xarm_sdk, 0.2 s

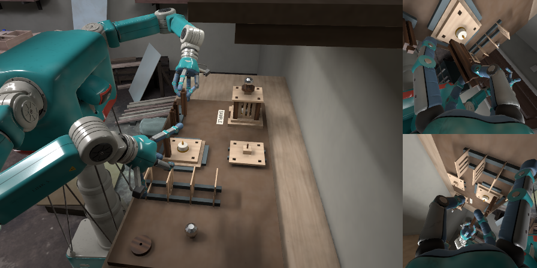R 407 -336 227, 46 54 -71, -76 65 0, 28, tips 0 -21 123, 94 0 110, 0 20 123, -94 0 110. L 427 14 229, -12 -66 -74, 99 -15 -3, 14, tips 0 13 123, 76 0 122, 0 -14 123, -75 0 122. Camera 519 -827 671, -3 81 -59, 100 3 -1
right.set_servo_cartesian([407.0, -335.8, 227.4, -180.0, 45.2, -130.8])
right.set_gripper_position(187)
right.move_thumb(0.0, -20.7, 123.1)
right.move_index(94.4, 0.0, 110.2)
right.move_middle(0.0, 20.4, 123.2)
right.move_ring(-94.4, 0.0, 110.2)
left.set_servo_cartesian([427.3, 14.3, 229.0, -178.0, 42.2, 82.9])
left.set_gripper_position(92)
left.move_thumb(0.0, 12.6, 122.6)
left.move_index(75.8, 0.0, 121.7)
left.move_middle(0.0, -14.4, 122.9)
left.move_ring(-75.4, 0.0, 121.7)

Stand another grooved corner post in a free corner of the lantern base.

right.set_servo_cartesian([406.7, -335.7, 227.4, -180.0, 45.2, -130.8])
right.set_gripper_position(189)
right.move_thumb(0.0, -21.7, 123.1)
right.move_index(96.3, 0.0, 108.3)
right.move_middle(0.0, 20.7, 123.3)
right.move_ring(-96.3, 0.0, 108.3)
left.set_servo_cartesian([440.8, -36.3, 228.9, -178.0, 42.3, 82.5])
left.set_gripper_position(0)
left.move_thumb(0.0, 2.1, 116.9)
left.move_index(75.6, 0.0, 121.8)
left.move_middle(0.0, 1.5, 114.1)
left.move_ring(-75.7, 0.0, 121.5)
